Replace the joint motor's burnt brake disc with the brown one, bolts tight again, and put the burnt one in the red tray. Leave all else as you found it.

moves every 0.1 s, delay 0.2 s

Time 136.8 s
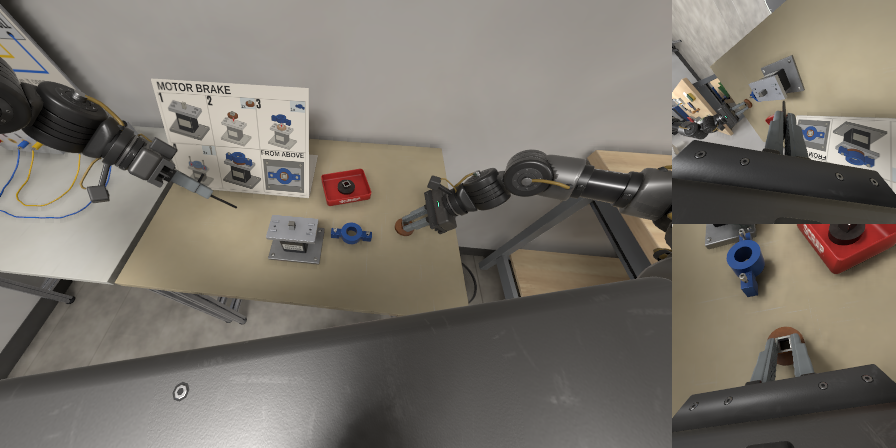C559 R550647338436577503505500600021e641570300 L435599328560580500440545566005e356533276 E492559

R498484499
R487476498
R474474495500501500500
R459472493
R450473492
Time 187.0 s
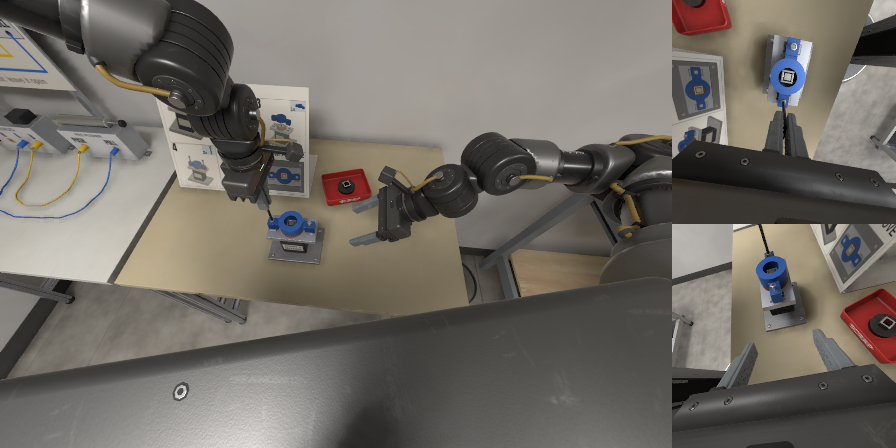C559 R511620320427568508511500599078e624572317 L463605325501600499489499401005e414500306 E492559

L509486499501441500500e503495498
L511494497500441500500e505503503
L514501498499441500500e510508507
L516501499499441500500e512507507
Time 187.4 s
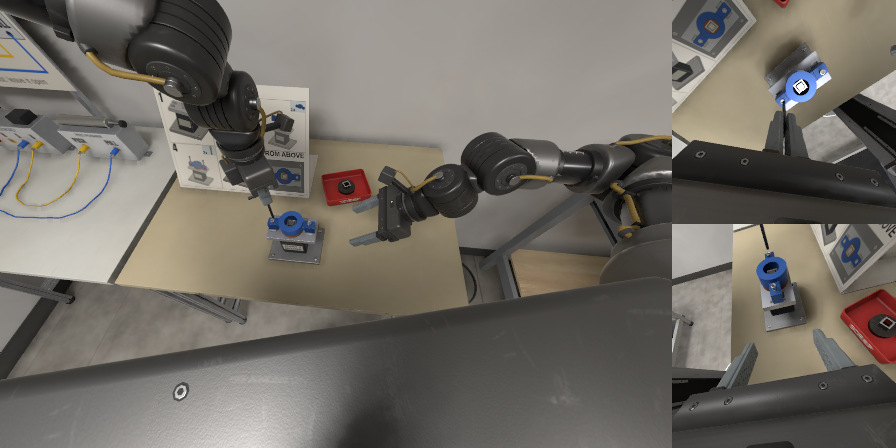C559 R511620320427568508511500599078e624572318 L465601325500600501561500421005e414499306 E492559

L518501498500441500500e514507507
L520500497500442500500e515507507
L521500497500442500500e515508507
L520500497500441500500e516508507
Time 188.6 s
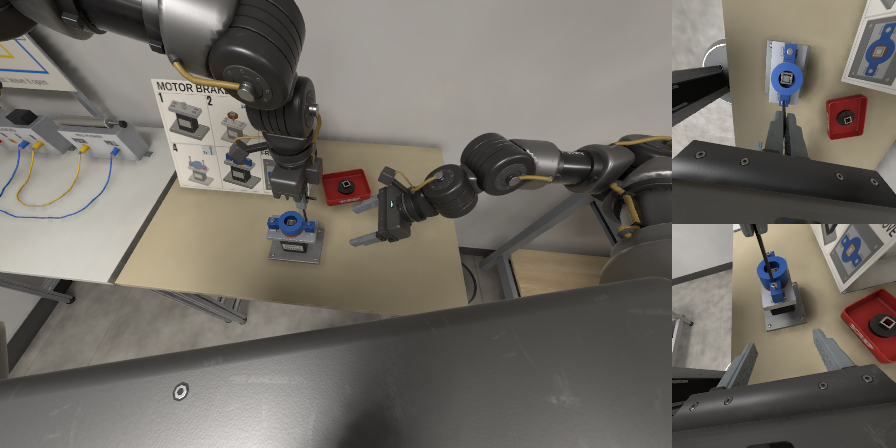C559 R511620320427568508511500599078e624572318 L484602323500600500512500599005e428508314 E492559

L500502499500457500500
L500501499500475500500
L500501500500489500500
hold
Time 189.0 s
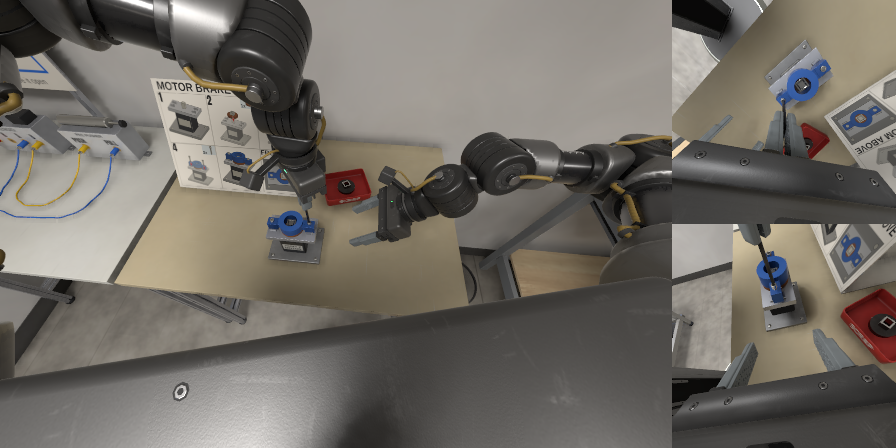C559 R511620320427568508511500599078e624572318 L485602323500600500444500583005e428512315 E492559

hold
hold
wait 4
L500500500500499500500
hold
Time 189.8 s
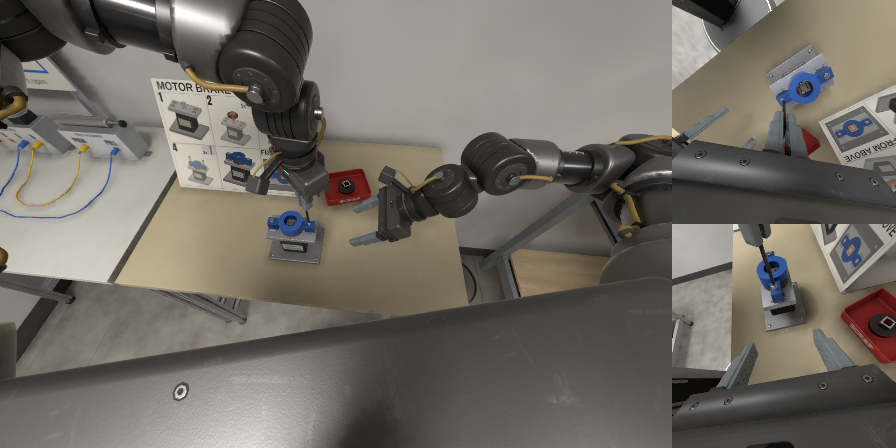C559 R511620320427568508511500599078e624572318 L485603323500600500436500577005e428513315 E492559

hold
L500500499500503500500
L501500499500504500500
L501501500500504500500
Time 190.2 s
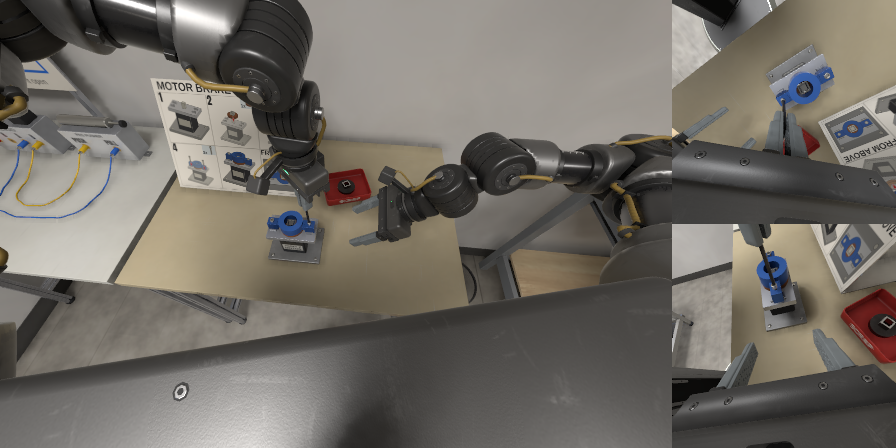C559 R511620320427568508511500599078e624572318 L485603323500600500435500576005e428513315 E492559

L500502500
L500503500
L500503500
L500504500
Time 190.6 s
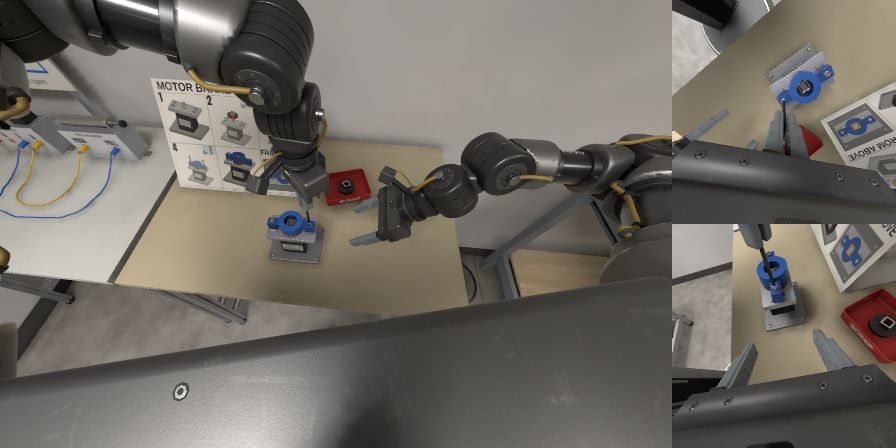C559 R511620320427568508511500599078e624572318 L485603323499600500439500579005e428513316 E492559

L500503500500503500500
L500503500500522500500
L500504500500544500500e502494498
L499504500499557499500e502492497
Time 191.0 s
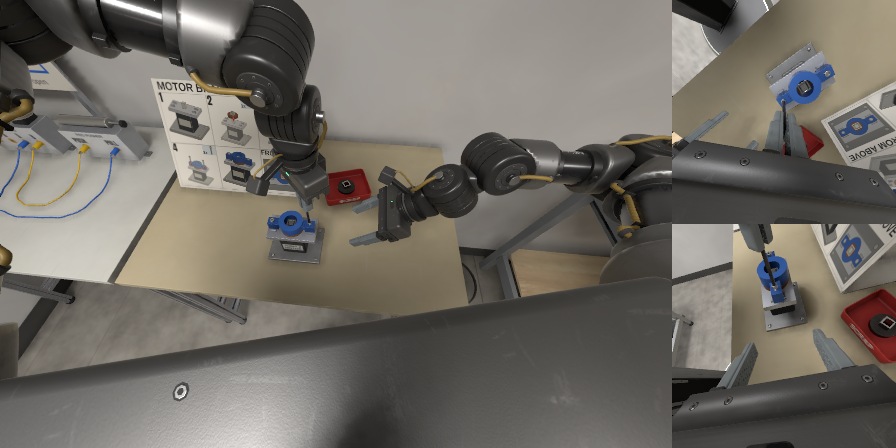C559 R511620320427568508511500599078e624572318 L485604323499600500442499581005e429514316 E492559

L499504500499561500500
L499504501500561500500
L499504501500561500500
L499504501500562500500e504493497
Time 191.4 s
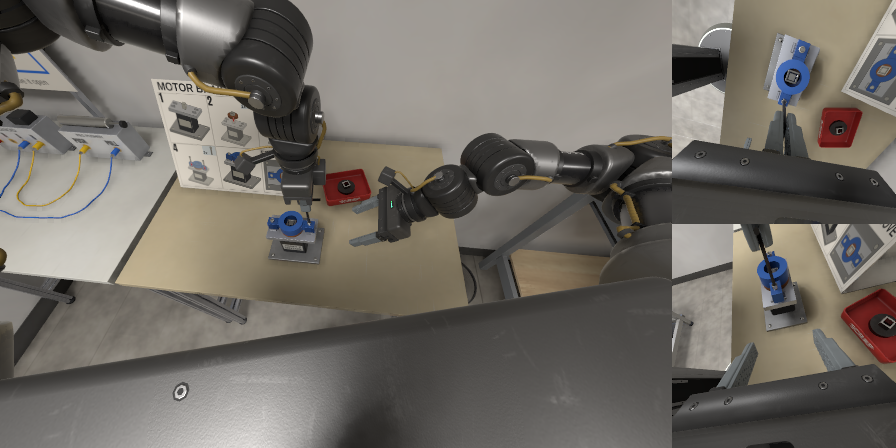C559 R511620320427568508511500599078e624572318 L485604323500600500511500599005e429511315 E492559

L500504501500562500500e505492496
L500504501500561500500e506492496
L500504501500561500500
L500504501501562500500
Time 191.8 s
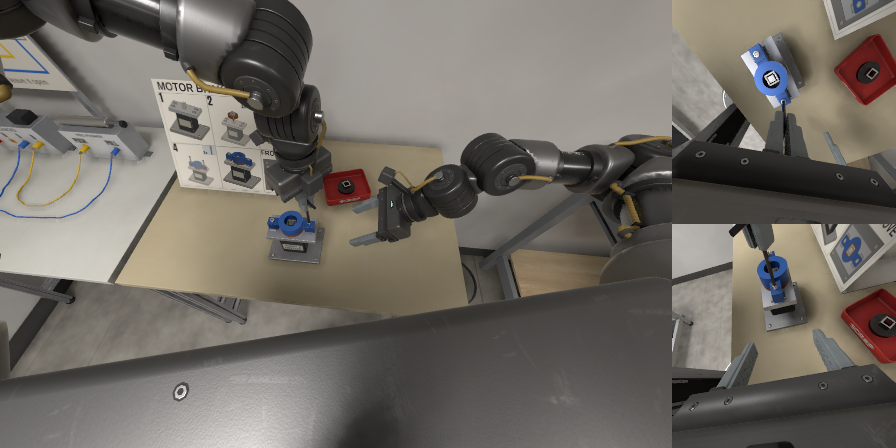C559 R511620320427568508511500599078e624572318 L485604323500600500580500560005e430507314 E492559

L500504501501561500500
L500504500500561499500e505492496
L500504500500562499500
L500504500500562500500
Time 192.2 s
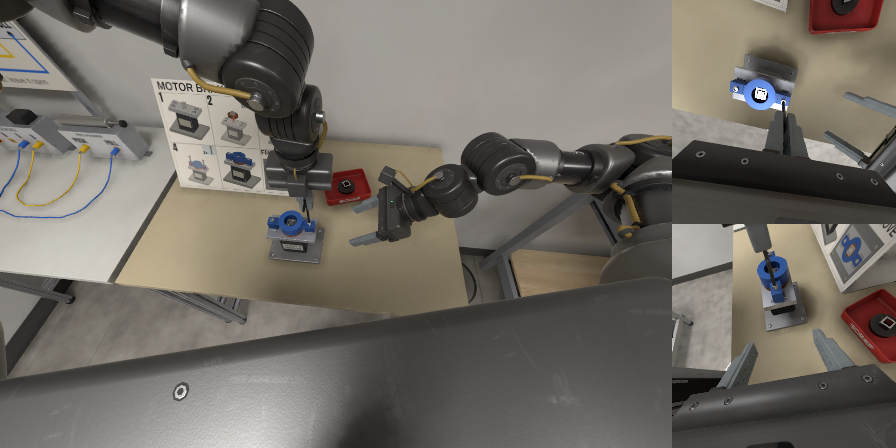C559 R511620320427568508511500599078e624572318 L486604323500600500599500483005e432504312 E492559

L500504500500562500500
L500504500500562500500
L500504500500562499500e506493496
L500504500500561499500e508491495
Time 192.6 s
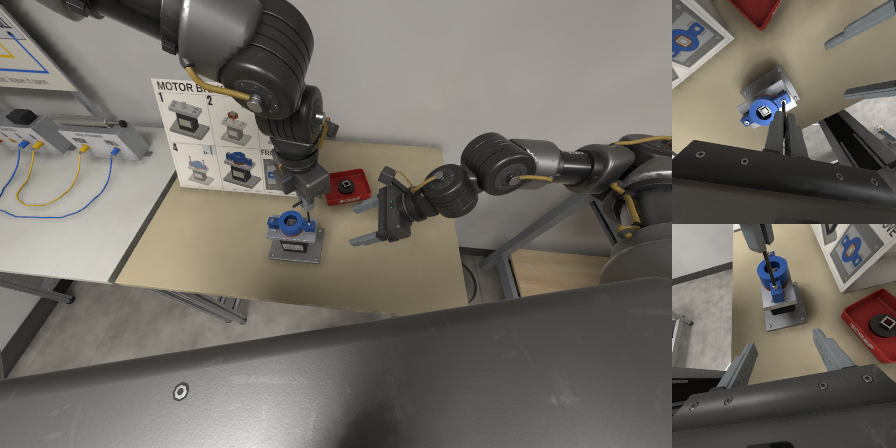C559 R511620320427568508511500599078e624572318 L486604323500600500555500417005e434501310 E492559

L500504500500561500500
L500504500500562500500
L500504500500562500500
L500504500500561500500
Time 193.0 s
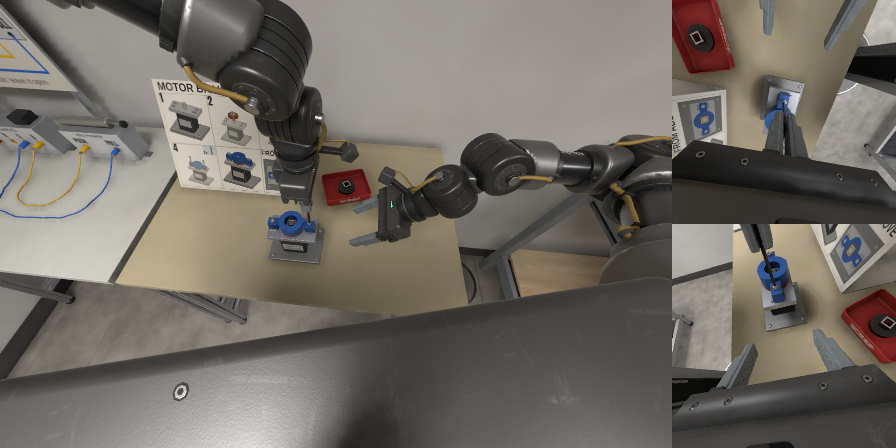C559 R511620320427568508511500599078e624572318 L486604323500600500477500403005e437497308 E492559

L499504500500561500500e509493495
L499504500500562500500e510493494
L499504500500558500500e509494495
L500504500500538500500
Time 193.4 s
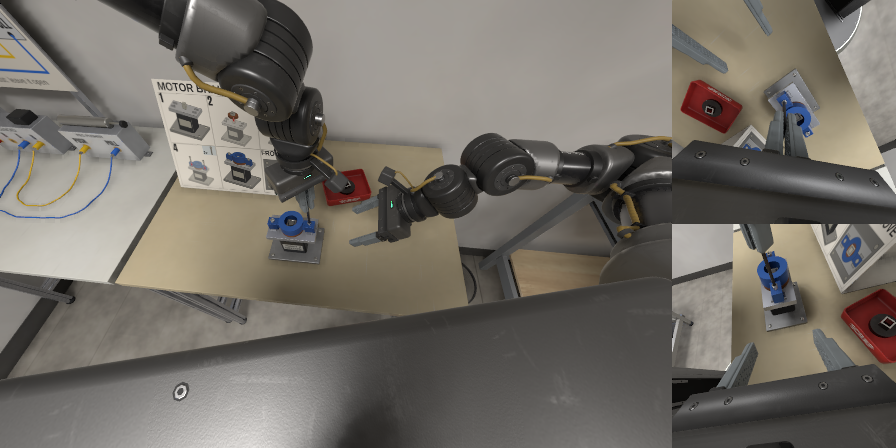C559 R511620320427568508511500599078e624572318 L486605323500600500413500450005e439495306 E492559

L500504500500517500500
hold
hold
L500501500
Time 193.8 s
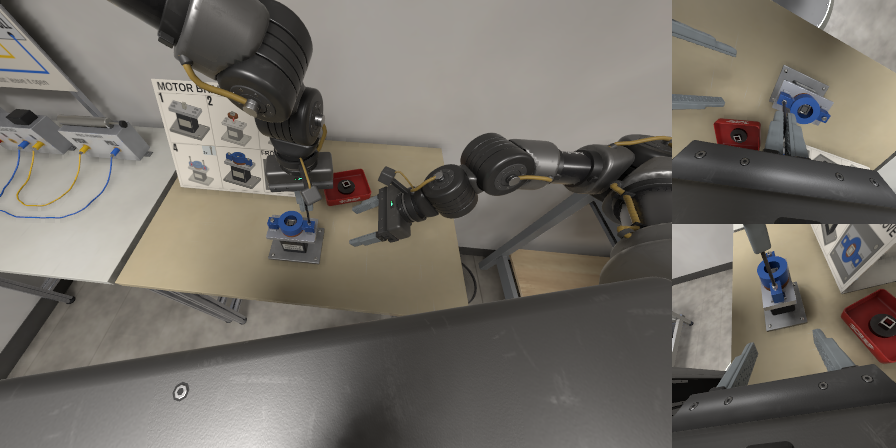C559 R511620320427568508511500599078e624572318 L485604323500600500400500492005e442492304 E492559

L500499500
L500496500
L500494500500497500500
L500495500500478500500
L500498500500456500500
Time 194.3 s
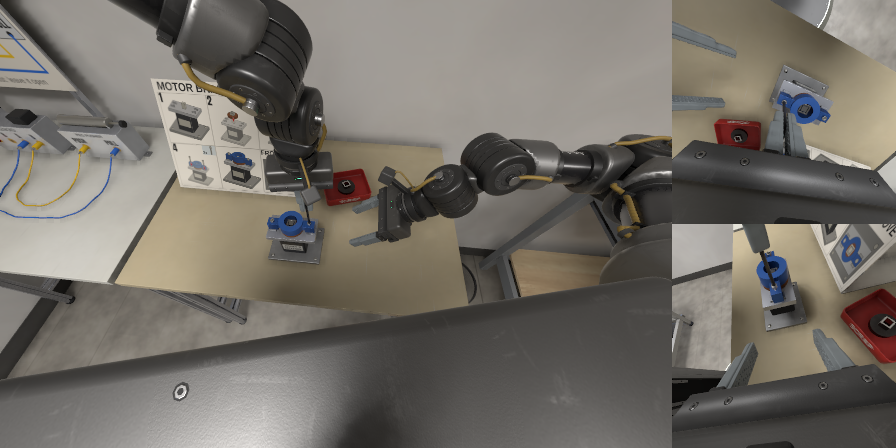C559 R511620320427568508511500599078e624572317 L485604322500600500400500492005e442492304 E492559

L500500500500443500500e493507505
L500501501500439500500
L500500501500440500500
L501500500500440500500
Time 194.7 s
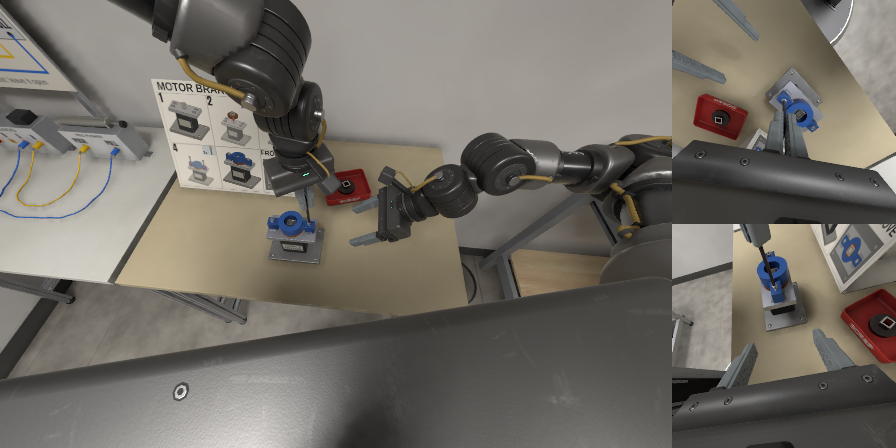C559 R511620320427568508511500599078e624572318 L486603323500600500415500448005e439493305 E492559

L500500500501440500500e495506505
L500500500501439500500
L500500500500439500500
L500500500500439500500
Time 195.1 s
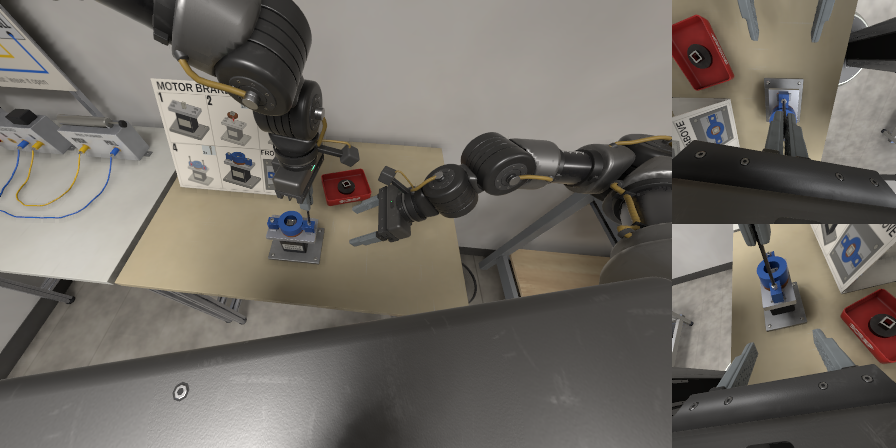C559 R511620320427568508511500599078e624572318 L486603323500600500479500402005e436496307 E492559

L499500501500440500500e495508504
L499500501500439500500
L500500500500439500500
L500500500500439500500
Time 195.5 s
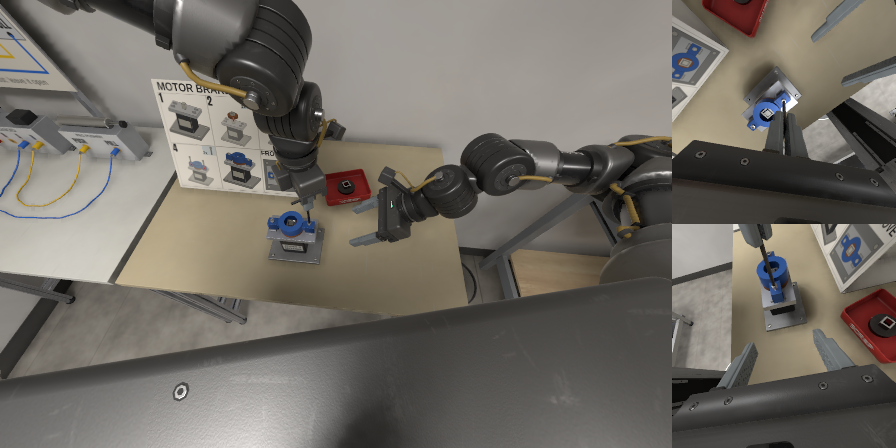C559 R511620320427568508511500599078e624572317 L486603323500600500557500418005e434500309 E492559

L499500500500440501500e497507504
L499500500500439500500
L499500499500439500500
L499500499500439500500e496508504
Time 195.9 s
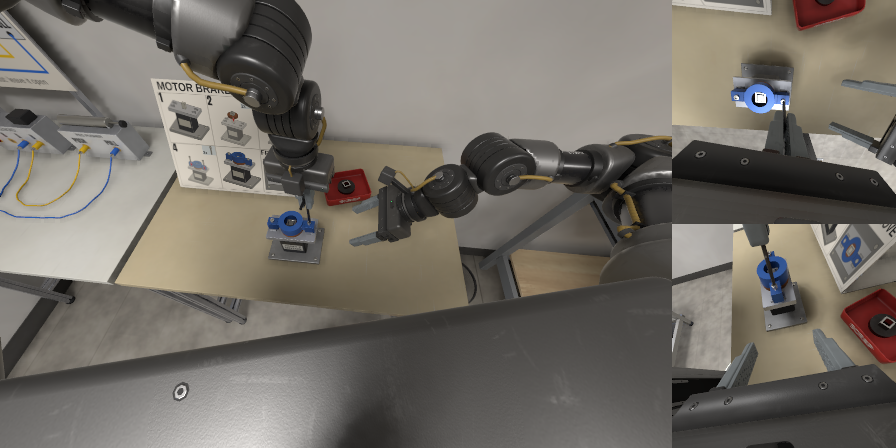C559 R511620320427568508511500599078e624572318 L485603323500600500599500485005e432503311 E492559

L499500499500440500500
L500500500500439500500
L500500500500439500500e497508504
L500500499499440500500
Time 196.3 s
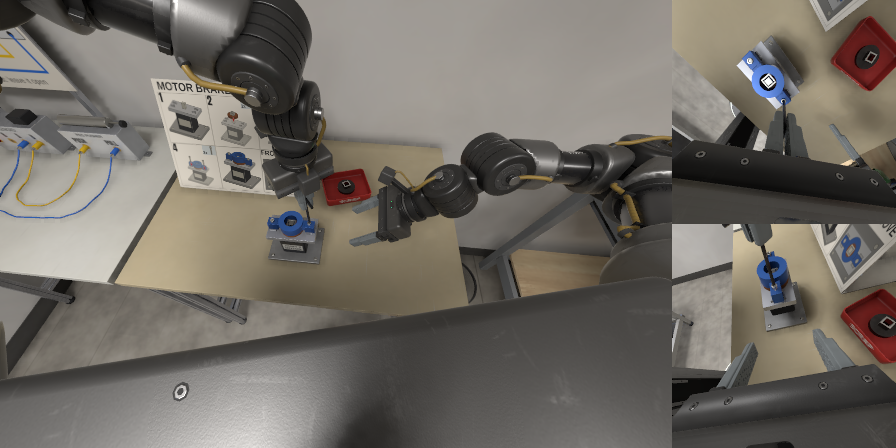C559 R511620320427568508511500599078e624572318 L485603323500600501579500561005e430506313 E492559

L500500499500439500500
L500500499500439500500e497508503
L500500499500439500500
L500499499500443500500
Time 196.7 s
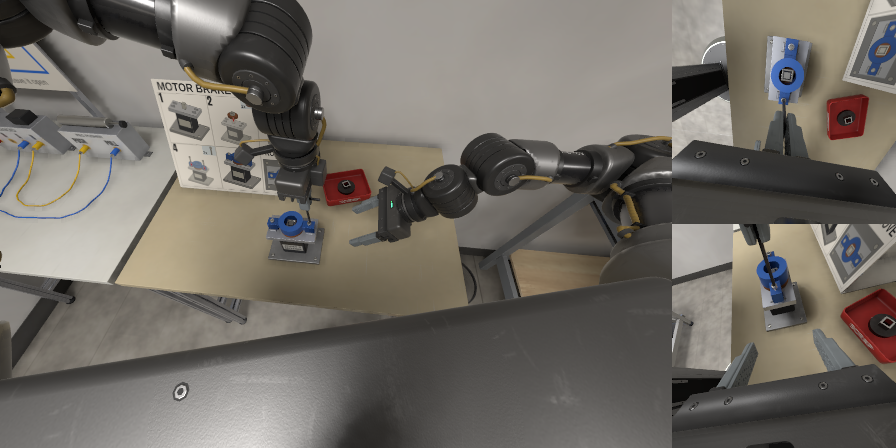C559 R511620320427568508511500599078e624572317 L485603323500600500509500600005e429510314 E492559

L500500499500461500500
hold
hold
L500500500500500500500
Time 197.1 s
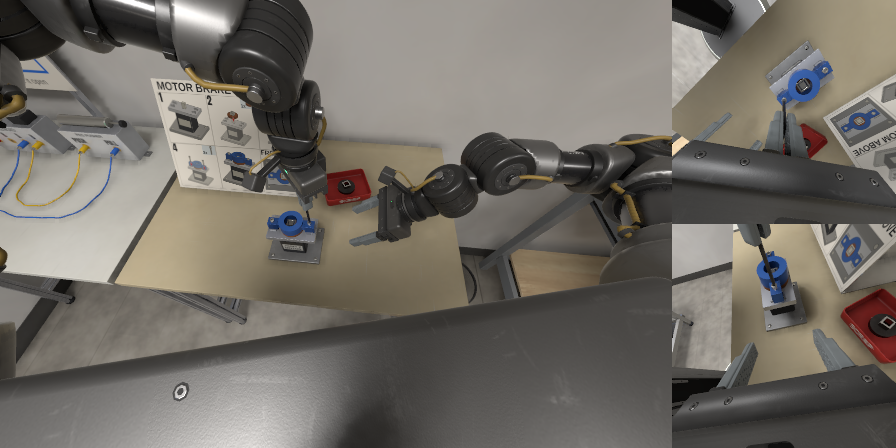C559 R511620320427568508511500599078e624572318 L485603323500600500441500581005e428513315 E492559

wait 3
L499500500500496500500
L499500500500493500500
L499501500500494500500
L499502500500497500500
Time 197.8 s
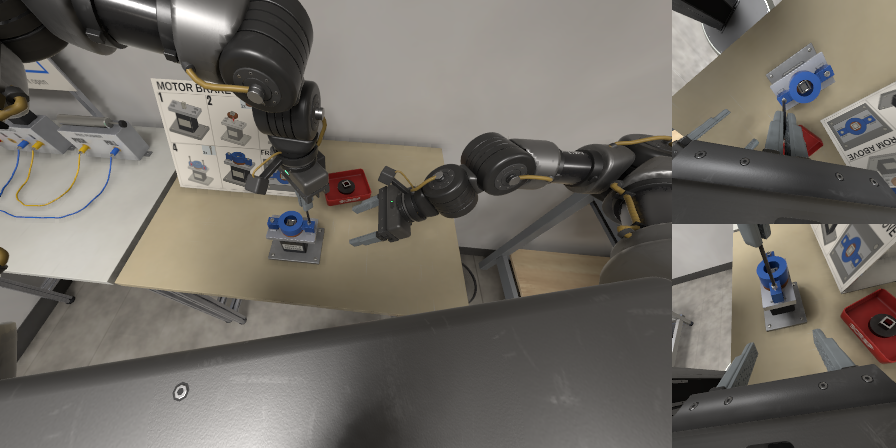C559 R511620320427568508511500599078e624572318 L485603323500600500438500578005e428513316 E492559

L500503500
L500503500
L500503499
L500504500500504500500
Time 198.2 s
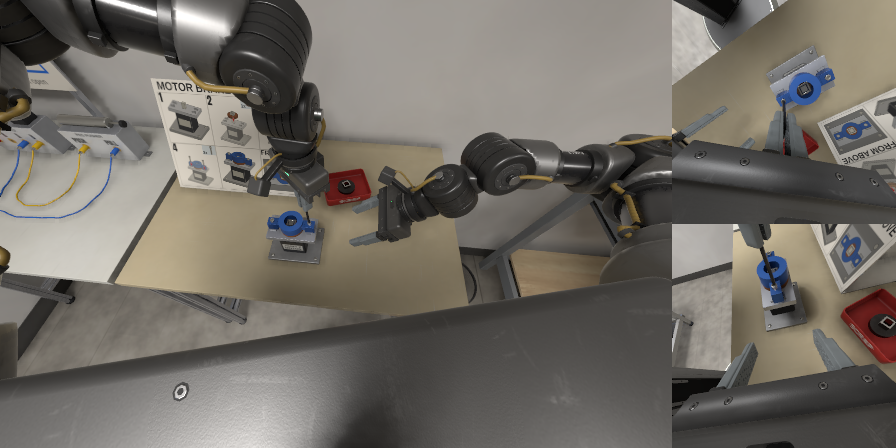C559 R511620320427568508511500599078e624572318 L485603323500600500433500575005e428514316 E492559

L500504500500523500500e502496499
L500503501500544500500e502494498
L499502500500558500500
L499502501500562500500e503492497
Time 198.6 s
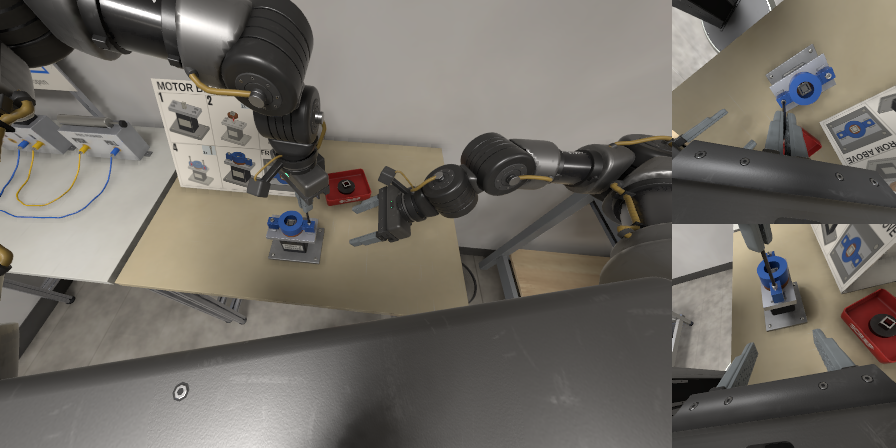C559 R511620320427568508511500599078e624572318 L485604323500600500441500581005e428514316 E492559

L500502501500562500500
L500502501500562500500
L500502501500562500500e504491496
L500502501500563500500
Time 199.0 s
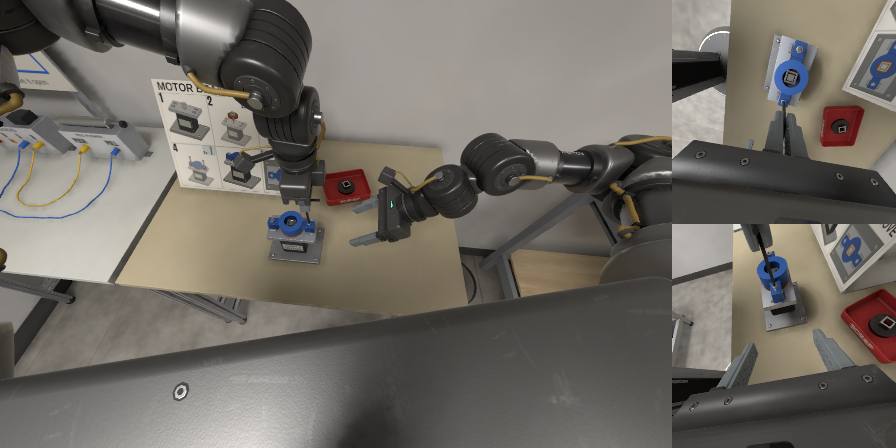C559 R511620320427568508511500599078e624572318 L485605323500600500516500599005e429511315 E492559

L500502500500563500500
L500502500501562500500
L500502500500562500500e505491496
L500502500500562500500
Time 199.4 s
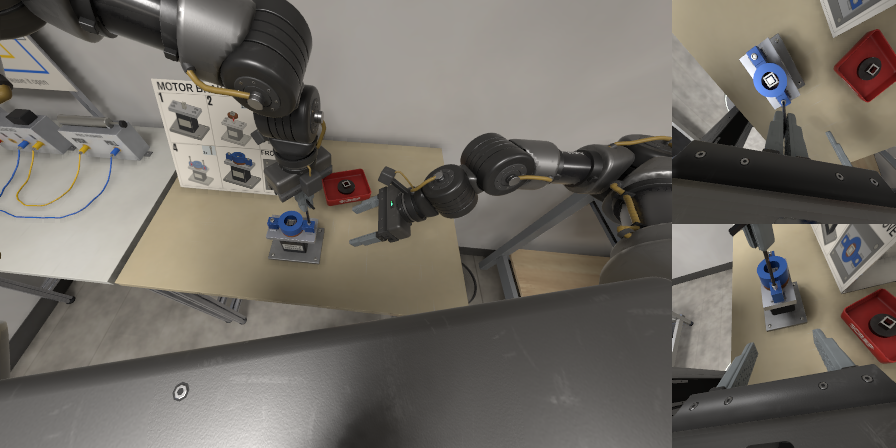C559 R511620320427568508511500599078e624572318 L485604323500600500583500555005e430507313 E492559

L500502500500563500500
L500502500500563500500e506491495
L500502500500563500500
L500502500500562500500
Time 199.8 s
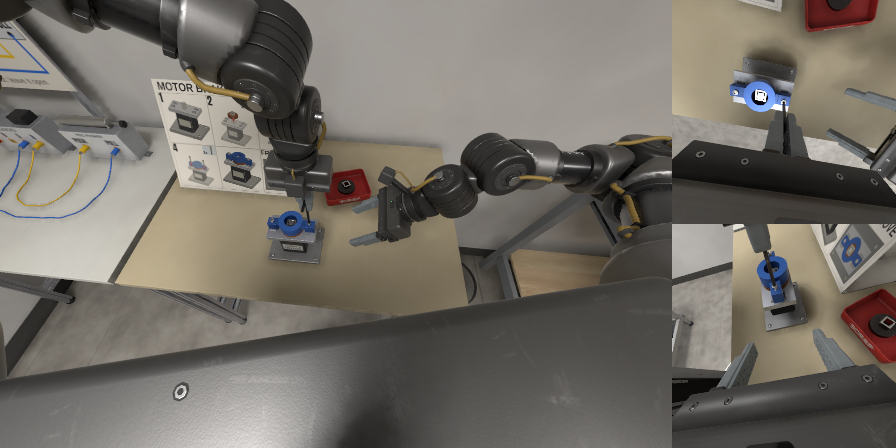C559 R511620320427568508511500599078e624572318 L485605323500600500597500477005e432504312 E492559

L500502499500562500500
L500502499500562500500e508491495
L500502499500563500500
L500502499500562500500
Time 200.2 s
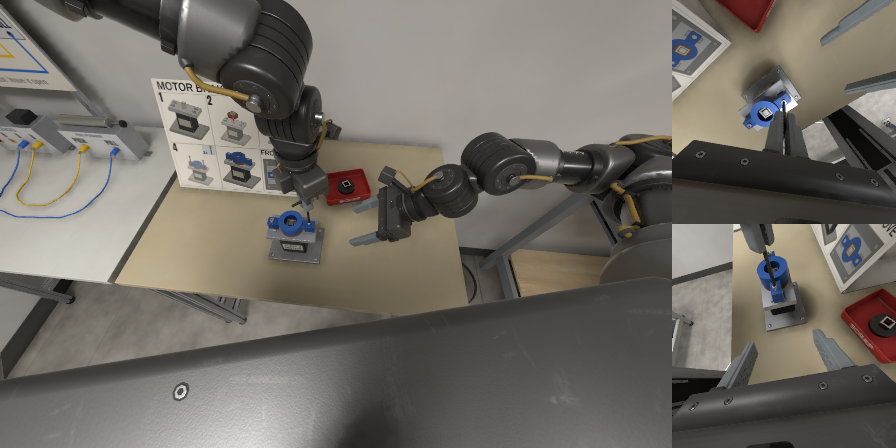C559 R511620320427568508511500599078e624572318 L485604323500600500549500413005e434500310 E492559

L500502499500562500500e508492495
L500502500500563500500
L500502500499562500500
L499502500500562500500
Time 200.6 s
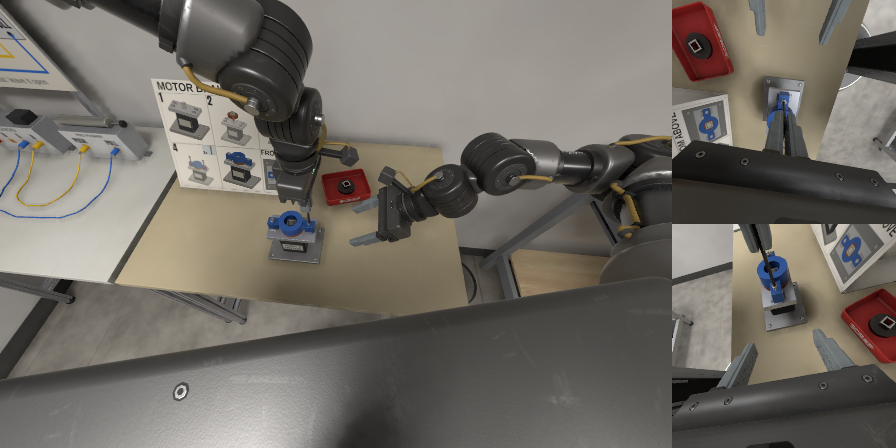C559 R511620320427568508511500599078e624572318 L485605323500600500469500405005e437497308 E492559

L499502499500562500500e509492494
L499502499500558500500
L499502500500540500500
hold
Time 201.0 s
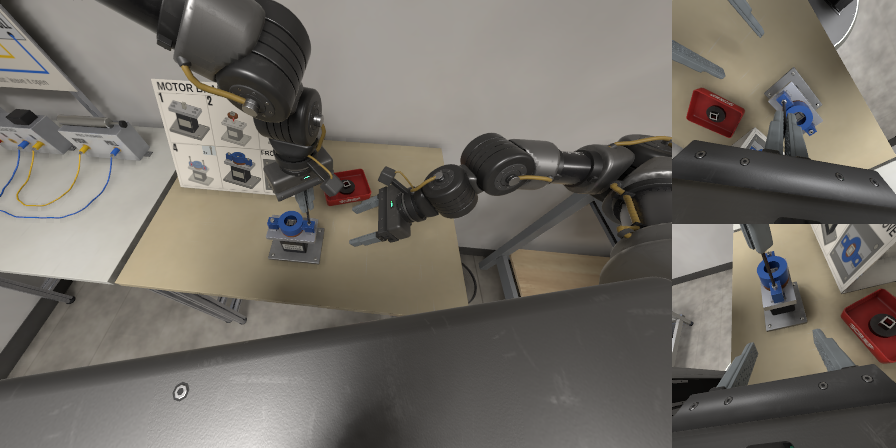C559 R511620320427568508511500599078e624572318 L485605323500600500409500458005e439494306 E492559

L500502500
hold
hold
L500497500500494500500
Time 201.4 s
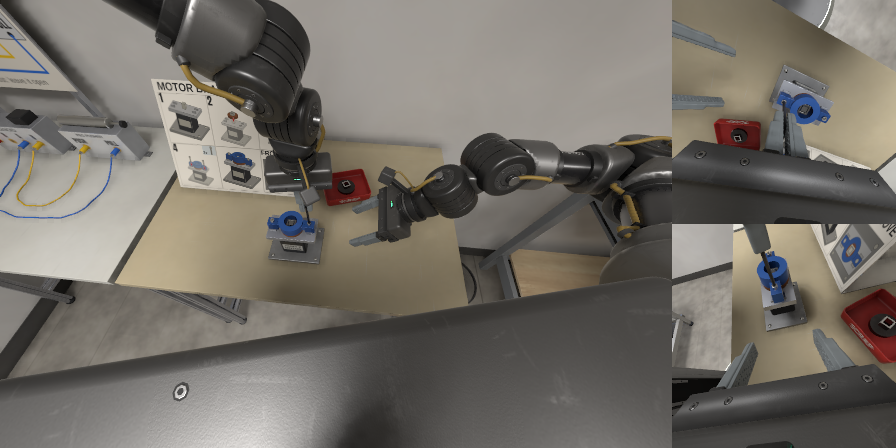C559 R511620320427568508511500599078e624572318 L485605323500600500400500492005e441493305 E492559

L500493500500486500500
L500492500500468500500
L500496500500452500500e495502502
L501499499500442500500e495506504
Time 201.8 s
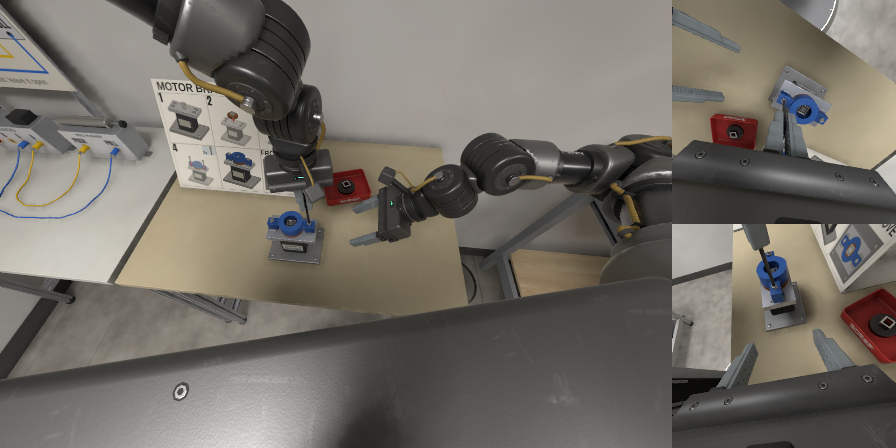C559 R511620320427568508511500599078e624572317 L485603323500600500402500480005e440492304 E492559

L501500500500440500500
L501500501500440500500
L500500501500440500500e494508506
L500500501500440500500
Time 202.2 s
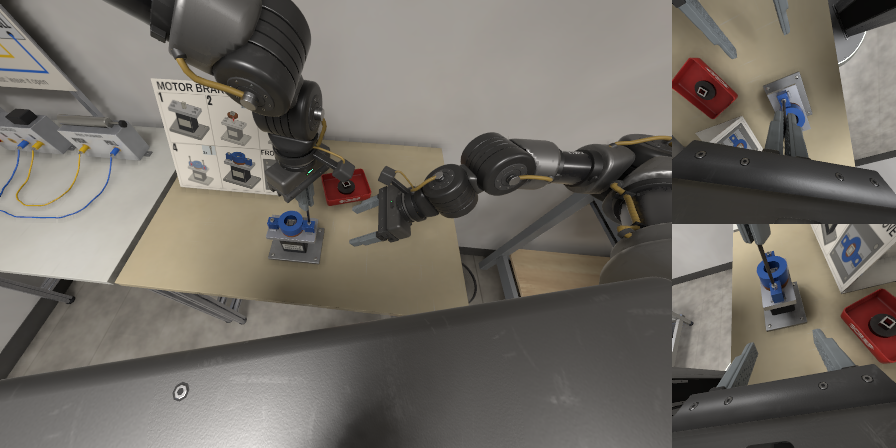C559 R511620320427568508511500599078e624572318 L486602323500600500443500418005e438494306 E492559

L500500500500440500500
L500500500500440500500e495508505
L499500500500440500500
L499501500500439500500
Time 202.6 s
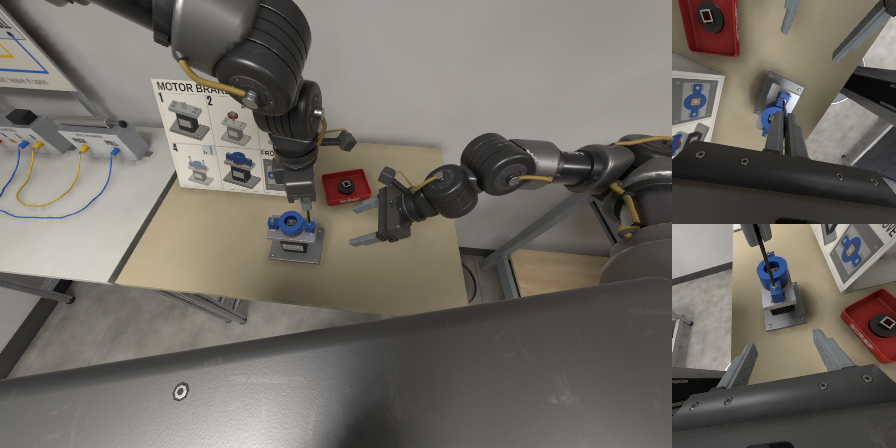C559 R511620320427568508511500599078e624572318 L486603323500600500519500402005e435497308 E492559

L499501500500439501500
L500500501500439501500e497508504
L500500501500439500500
L500500500500440500500
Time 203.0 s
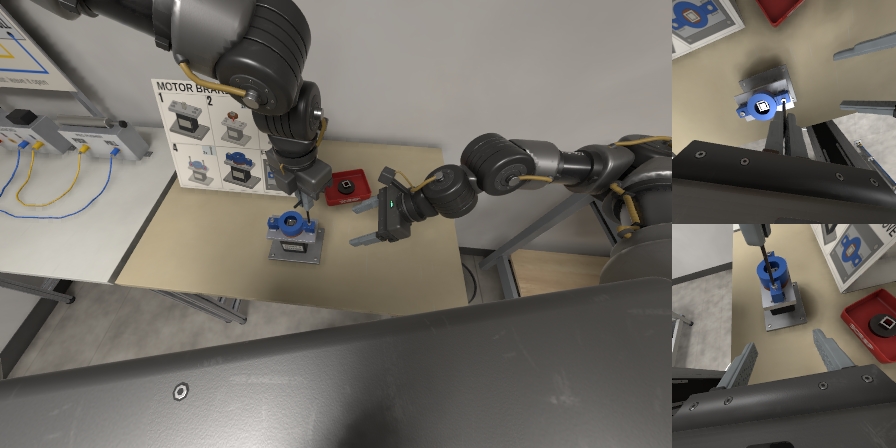C559 R511620320427568508511500599078e624572317 L485603323500600500585500447005e433501310 E492559

L499500499500440500500e496507504
L499500499500439500500
L499500499500439500500
L499500499500440501500
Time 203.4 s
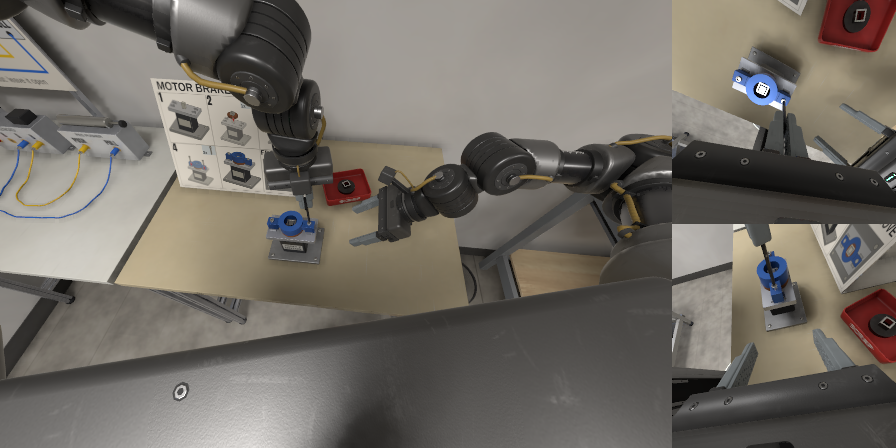C559 R511620320427568508511500599078e624572317 L485603323500600500597500524005e431504312 E492559

L499500500500440501500e498507503
L500500500500440500500
L500500499500439500500
L500500499500439500500e497508504
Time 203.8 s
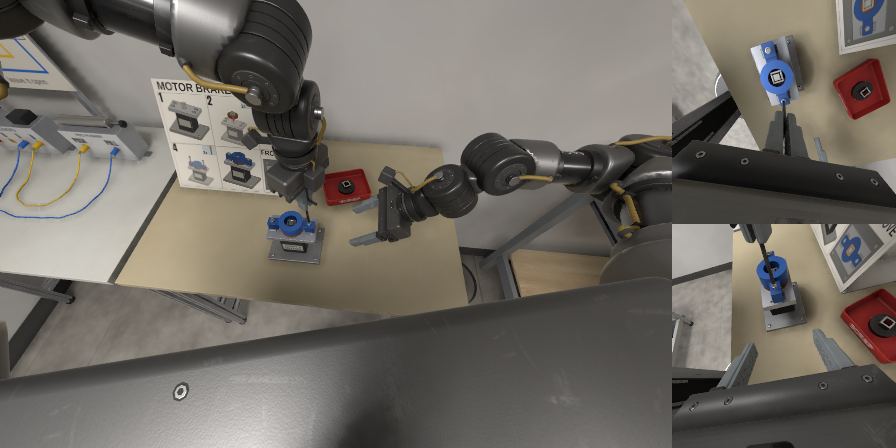C559 R511620320427568508511500599078e624572317 L485603323500600500549500587005e430507313 E492559

L499500499500439500500
L500500499500439500500
L500500499500444500500e498508503
L500501499500463500500
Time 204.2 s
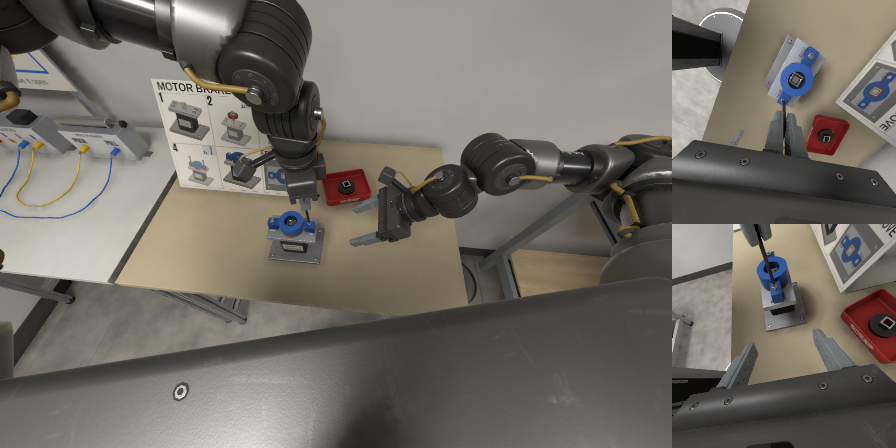C559 R511620320427568508511500599078e624572317 L485603323500600500470500596005e428511315 E492559

L500500500500483500500
hold
hold
hold
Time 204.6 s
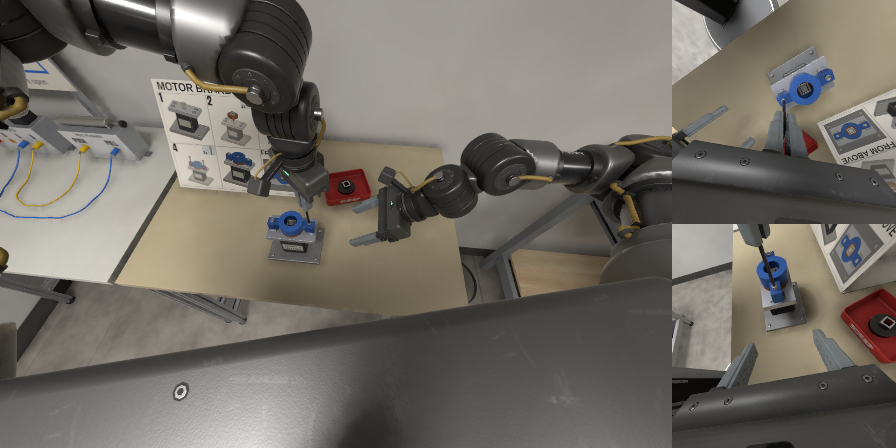C559 R511620320427568508511500599078e624572317 L485603323500600500433500574005e428513316 E492559

L500502500
L500504499
L500505499
L500505500500503500500
L500504500500523500500
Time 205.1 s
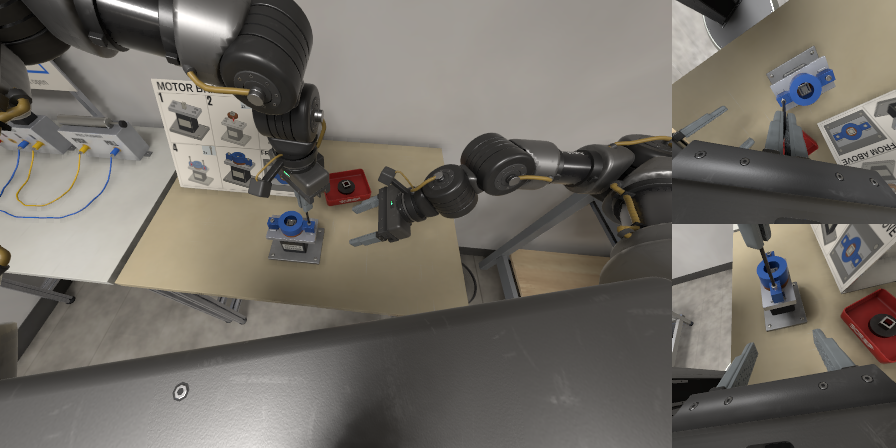C559 R511620320427568508511500599078e624572317 L485604323500600500433500574005e428513316 E492559

L500504500500544500500e502495498
L500502501500558500500e503490496
L499501501500561500500
L500501501500562500500
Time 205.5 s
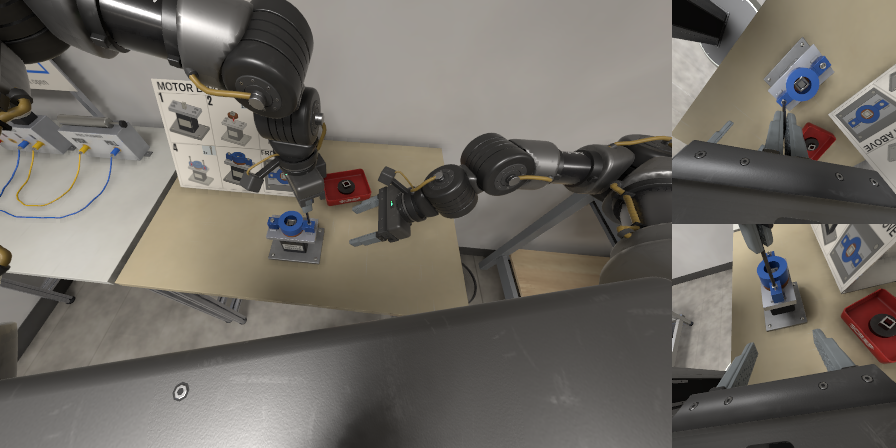C559 R511620320427568508511500599078e624572318 L485605323500600500464500593005e428513316 E492559

L500501501500562500500
L500501501500562500500e505491496
L500501501500562500500
L500501500500562500500
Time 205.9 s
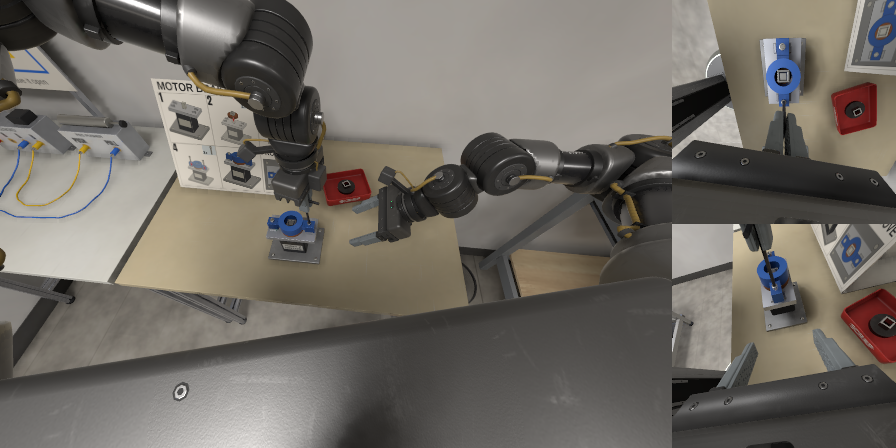C559 R511620320427568508511500599078e624572318 L485605323500600500545500589005e429510315 E492559

L500501500501561500500
L500501500500562500500e506490496
L500501500500562500500
L501501500500561500500
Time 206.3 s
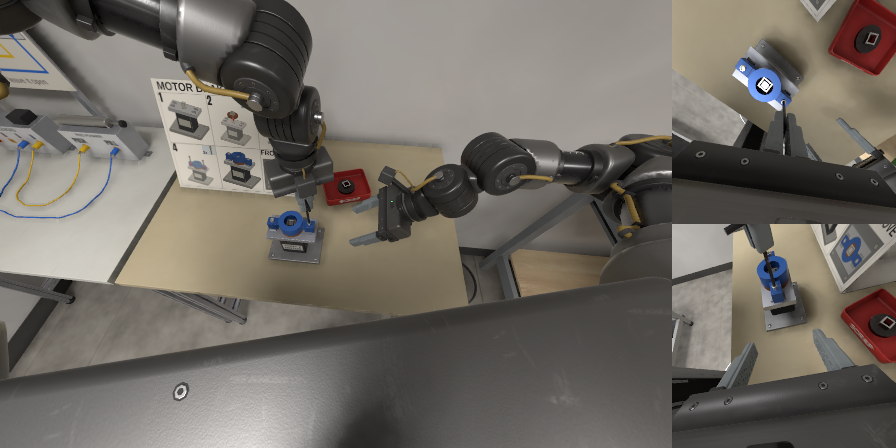C559 R511620320427568508511500599078e624572318 L485605323500600500596500527005e431507313 E492559

L501501500500561500500e506491495
L501501500500562500500
L500501500500562499500
L500501500500561499500e505491495
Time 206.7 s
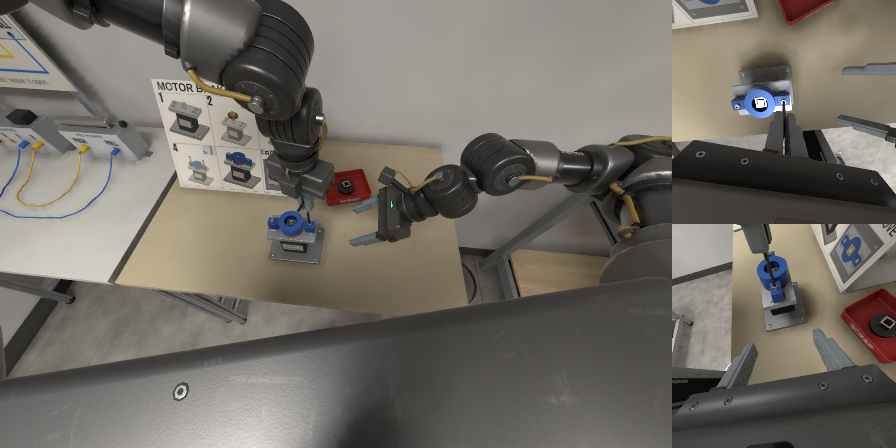C559 R511620320427568508511500599078e624572318 L485605323500600500585500448005e433503311 E492559

L501501500500562499500
L501501500500562500500
L501501499500562500500
L500501499500561500500e507492495
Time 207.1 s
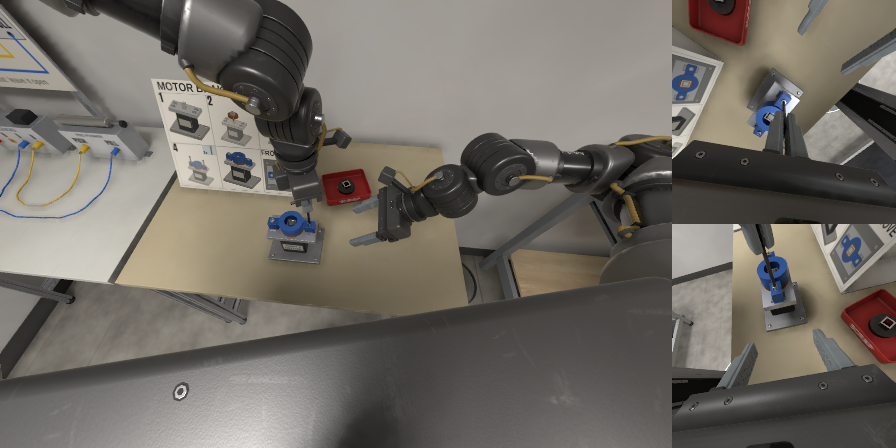C559 R511620320427568508511500599078e624572318 L486605323500600500519500402005e436499309 E492559

L500501499500561500500
L500501499500562499500
L500501500500562500500e508492494
L499501500499562500500
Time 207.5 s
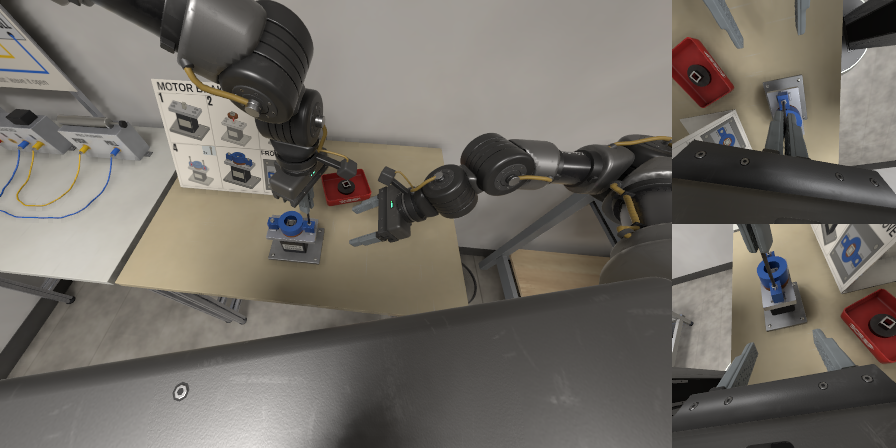C559 R511620320427568508511500599078e624572318 L486605323500600500441500419005e438496307 E492559

L500502500500558500500
L500501500500539500500
hold
hold
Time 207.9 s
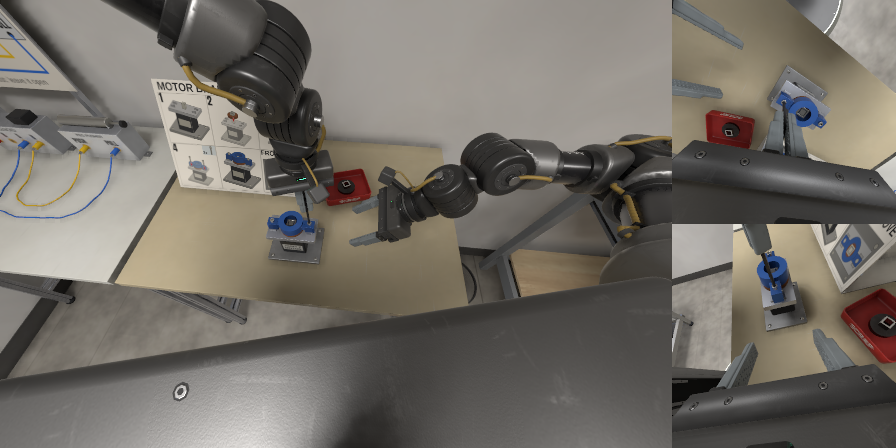C559 R511620320427568508511500599078e624572318 L485605323500600500401500485005e440493305 E492559

L500501500500500500500
hold
L500499500500496500500
L500495500500490500500
L500493500500477500500e496496497
